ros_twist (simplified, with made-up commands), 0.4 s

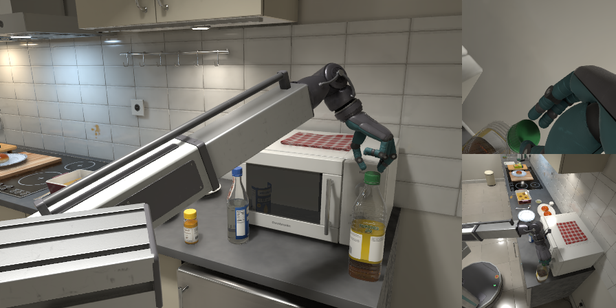R 242 -757 296, 0 0 -100, -54 -84 0, 24, tips 15 28 122, 23 67 123, 6 67 123, -9 31 78, -18 32 70. Camera -474 -201 565, 93 -26 -27, -28 -96 -2

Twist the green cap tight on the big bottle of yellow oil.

twist: {linear: {x: -0.002, y: 0.002, z: -0.038}, angular: {x: 0.00, y: 0.00, z: 0.00}}
gripper: {position: 0.024}
thumb: {thumb_x: 0.000, thumb_y: 0.000, thumb_z: 0.000}
index: {index_x: 0.000, index_y: 0.005, index_z: 0.000}
middle: {middle_x: 0.000, middle_y: 0.000, middle_z: 0.000}
ring: {ring_x: 0.000, ring_y: 0.000, ring_z: 0.000}
little: {little_x: 0.000, little_y: 0.000, little_z: 0.000}
